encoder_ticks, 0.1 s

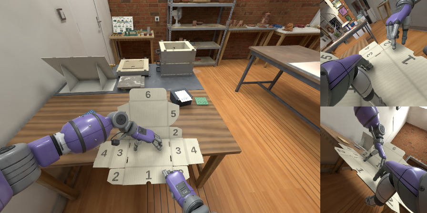R joints -9 8 -17 123 6 -23 -10, 341 -51 747, 42 18 -89, 82 35 46, 33, tips 15 14 124, 15 80 125, 6 43 74, -10 41 66. L joints 82 29 -79 75 97 -53 -60, 492 31 756, -2 -2 -100, 3 100 -2, 96, tips 15 13 122, 21 -106 124, 4 -107 125, -13 -107 122. Torso joints 424. Base. Head -4 42. Camera 172 -6 1313, 74 -6 -67, -8 -100 0
1950,2144,1854,3447,2121,1784,1929,33,15,14,124,15,80,125,6,43,74,-10,41,66,2980,2383,1152,2905,3150,1441,1363,96,15,13,122,21,-106,124,4,-107,125,-13,-107,122,424,0,0,2048,1999,2523

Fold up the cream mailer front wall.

1958,2145,1854,3445,2123,1779,1931,33,15,13,124,15,80,125,6,43,74,-10,41,66,2981,2374,1138,2893,3136,1435,1373,96,15,12,123,21,-106,124,6,-104,127,-13,-107,122,424,0,0,2048,1999,2523
